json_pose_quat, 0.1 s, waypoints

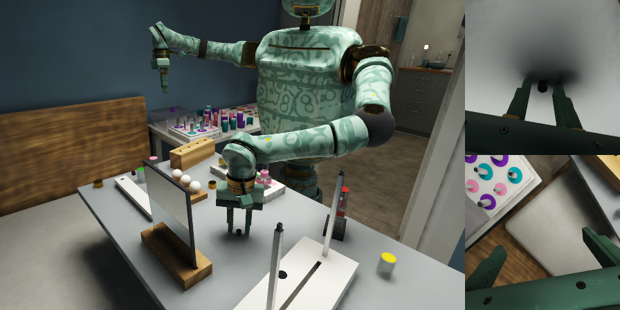R 377 -465 1056, -1 0 -100, 42 91 0, 110. L 553 210 822, 1 1 -100, 66 -75 0, 32. Base. Camera 946 617 1275, -61 -68 -41, -75 66 2
{"right": {"position": [0.377, -0.465, 1.056], "rotation": [0.005, -0.215, -0.976, -0.001], "gripper": 0.110}, "left": {"position": [0.553, 0.210, 0.822], "rotation": [0.002, -0.936, -0.352, -0.004], "gripper": 0.032}, "base": [0.000, 0.000, 0.000]}

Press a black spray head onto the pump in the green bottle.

{"right": {"position": [0.377, -0.465, 1.055]}, "left": {"position": [0.553, 0.209, 0.814], "rotation": [-0.001, -0.936, -0.353, -0.002]}, "base": [0.000, 0.000, 0.001]}
